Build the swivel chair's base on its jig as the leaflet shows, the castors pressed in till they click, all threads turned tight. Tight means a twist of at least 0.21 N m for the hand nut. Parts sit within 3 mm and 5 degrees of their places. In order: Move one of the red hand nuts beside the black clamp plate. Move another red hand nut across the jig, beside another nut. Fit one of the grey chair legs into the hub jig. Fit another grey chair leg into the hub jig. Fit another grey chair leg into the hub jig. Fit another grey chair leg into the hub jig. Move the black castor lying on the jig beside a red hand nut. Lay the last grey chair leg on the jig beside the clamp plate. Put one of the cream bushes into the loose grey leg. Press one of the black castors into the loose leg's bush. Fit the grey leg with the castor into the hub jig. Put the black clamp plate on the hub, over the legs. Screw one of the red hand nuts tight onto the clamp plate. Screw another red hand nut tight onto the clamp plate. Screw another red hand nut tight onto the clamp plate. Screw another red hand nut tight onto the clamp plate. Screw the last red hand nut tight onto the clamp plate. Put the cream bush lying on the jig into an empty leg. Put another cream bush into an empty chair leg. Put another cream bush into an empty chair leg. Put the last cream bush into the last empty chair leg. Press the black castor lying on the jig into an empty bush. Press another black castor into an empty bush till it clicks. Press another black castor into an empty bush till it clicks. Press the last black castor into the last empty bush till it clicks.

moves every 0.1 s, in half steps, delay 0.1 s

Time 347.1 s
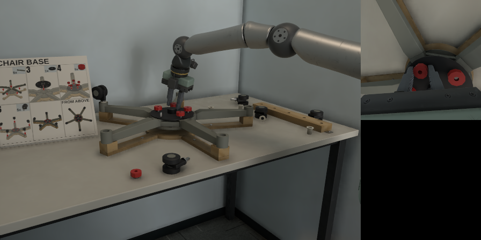C518 R496590569484597518578523442030e578522506

R502502501481610521500
R503502500481608521500
R503502500483608520500
R503502500481608518500
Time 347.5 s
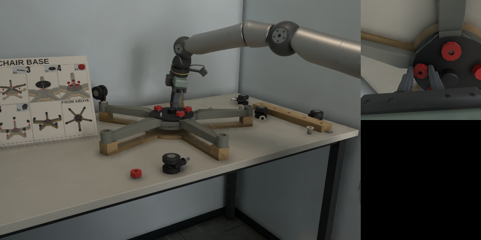C518 R496590570483597518497518402029e577521505

R504502498480610520500
R503500497480610520500
R503500497481608518500
R501500498481608518500
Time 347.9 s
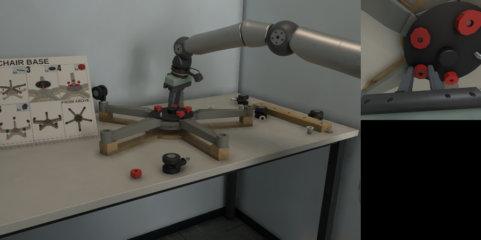C518 R496590570484597518425500434028e575521503

R500498497481608521500
R500498497480608523500
R500496497480608523500
R500498497480610523500
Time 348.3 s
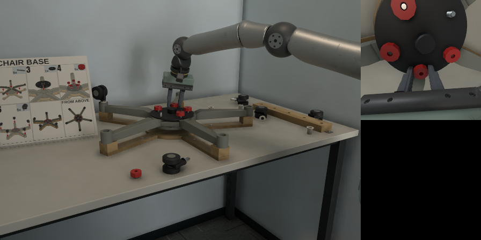C518 R496590570485597518402483509030e574522502

R500500497482610524500
R498500496482610524500
R498502496481610521500
R498502496481608521500
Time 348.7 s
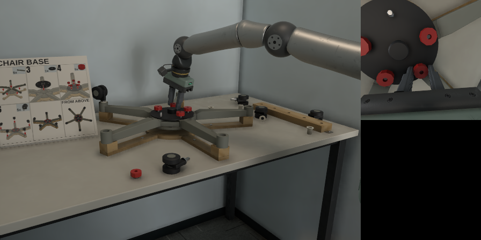C518 R496590570485597518444476580030e573522500

R497500497481608521500
R495502496483610522500
R495502496483608522500
R496500499483600520500
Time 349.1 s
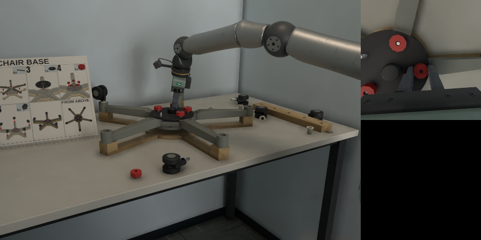C518 R497590570484597518524486596029e572520499

R496500499489562512500
hold
R496500499499504502500
hold
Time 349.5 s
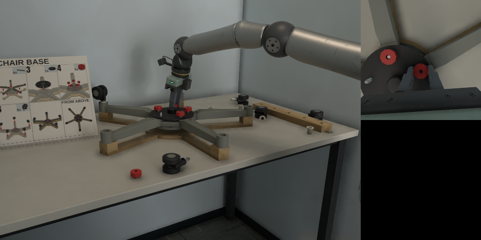C518 R496590570484597518550492587028e571521498

R497500500502500501500
hold
hold
R497500500500500500511
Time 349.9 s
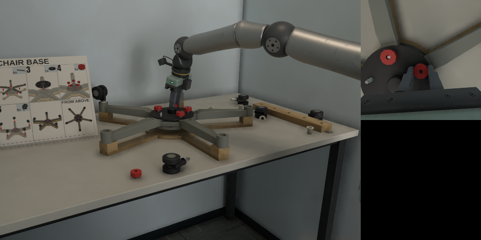C518 R496590570484597517550493586028e572521498

hold
R497500500503500500500
hold
R500498500501492498500
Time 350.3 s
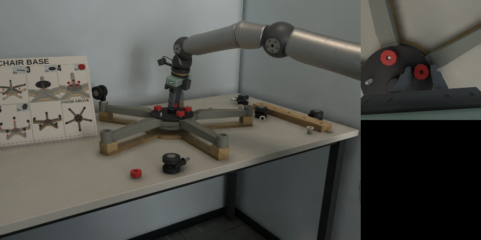C518 R496590569484597518550492586039e571521498

R500498500507454492500
R500500500513416485500
R500500500517398480500
R500500500517394480500
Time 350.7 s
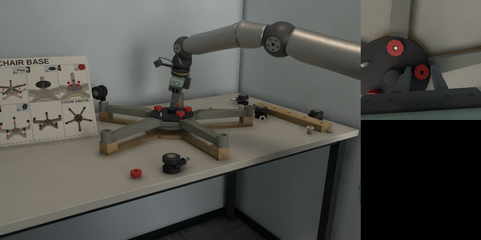C518 R496590569484597518497482598039e572521499

R503502503517396480500
R503504503519396482500
R502504501517394480500
R503504503519394479500
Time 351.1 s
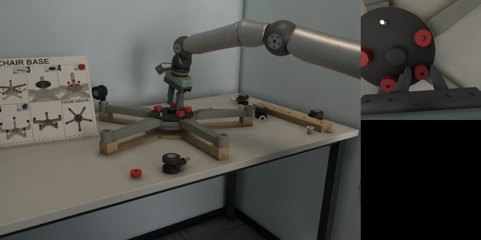C518 R496590569484597517425476562039e573521501

R502504504517394480500
R502504504517394480500
R500502503519394482500e509498514
R500502500519394482500
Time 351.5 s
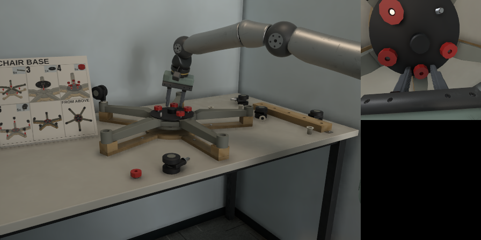C518 R496590569484597518402487484039e575521503

R502500501517394480500
R498498499517394480500
R498500499517394480500
R500500500517396480500
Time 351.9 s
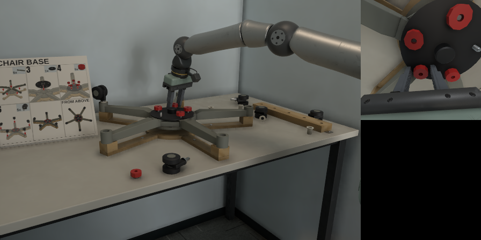C518 R496590570484597518445506417039e576521504

R500500500517396480500
R500500500517394480500
R500500500517394480500
R502502501517394480500
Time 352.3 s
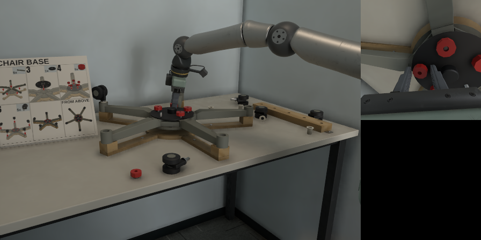C518 R496590569484597518524521405039e577522505

R502504501517394480500
R500504500517396480500
R499502502519396482500
R502504504517402483500
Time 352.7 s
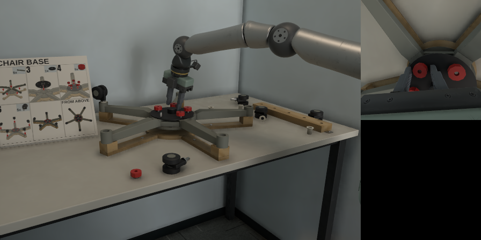C518 R496590569484597518581523447039e578522506

R502504504511438488500
R500504503504478495461
hold
hold
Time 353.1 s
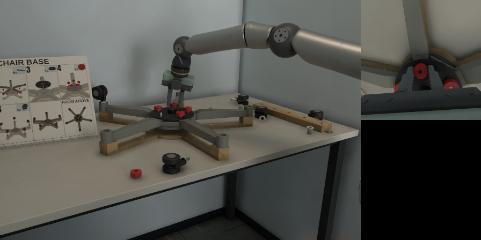C518 R496590569484597518597519482029e578522507

hold
R502502501496524505500
R502502501489564512500
R502502501485592517500
R502502501484600518500
